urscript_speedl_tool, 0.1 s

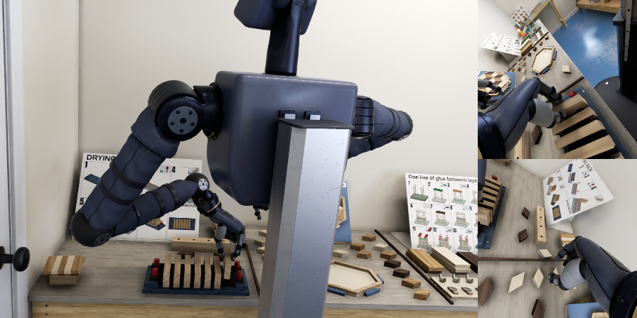R 133 499 1361, 0 100 0, -91 0 40, 15, tips 15 26 124, 15 68 126, 6 43 74, -10 40 66, -21 39 59. L 19 540 1143, 0 100 0, -99 0 -11, 12, tips 15 -31 125, 24 -58 126, 6 -59 125, -10 -43 56, -22 -41 51. Base. Camera 1491, 2 22 98, 100 -9 0

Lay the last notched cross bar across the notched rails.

speedl(in_tool([0.000, 0.000, 0.000, 0.00, 0.00, 0.00]), a=5) # right
rq_move(215) # right
set_thumb([0.000, 0.000, 0.000]) # right
set_index([0.000, 0.000, 0.000]) # right
set_middle([0.000, 0.000, 0.000]) # right
set_ring([0.000, 0.000, 0.000]) # right
set_little([0.000, 0.000, 0.000]) # right
speedl(in_tool([0.004, 0.006, 0.027, 0.21, 0.03, -0.26]), a=5) # left
rq_move(254) # left
set_thumb([0.000, 0.000, 0.000]) # left
set_index([0.000, 0.000, 0.000]) # left
set_middle([0.000, 0.000, 0.000]) # left
set_ring([0.000, 0.000, 0.000]) # left
set_little([0.000, 0.000, 0.000]) # left
set_base([0.000, 0.000, 0.00])
